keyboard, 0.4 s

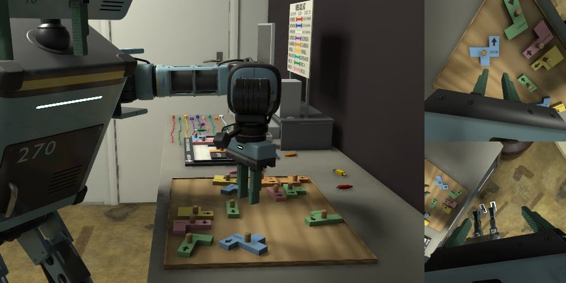R -227 29 636, 0 100 0, -55 0 -83, 110. L 77 340 901, -1 100 1, -52 -1 85, 30. Base. Camera 444, 0 24 97, 100 0 0

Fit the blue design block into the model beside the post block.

L> a3 f29 s38 e2
